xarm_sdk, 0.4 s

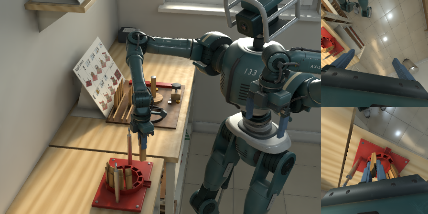R 446 -156 164, -1 0 -100, 14 99 0, 13. L 334 319 479, 0 0 -100, 0 100 0, 110. Base. Camera 1185 964 1158, -51 -69 -52, -81 59 1
right.set_servo_cartesian([445.6, -156.0, 163.5, -179.8, -0.6, 172.1])
right.set_gripper_position(100)
left.set_servo_cartesian([334.0, 318.9, 478.9, 180.0, 0.0, -180.0])
left.set_gripper_position(850)
base.move(0.0, 0.0, 0.0)

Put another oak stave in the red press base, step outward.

right.set_servo_cartesian([511.4, -99.9, 153.6, -180.0, -0.1, 194.0])
right.set_gripper_position(0)
left.set_servo_cartesian([333.8, 318.7, 479.4, 180.0, 0.0, -180.0])
base.move(-0.1, 0.0, 0.0)
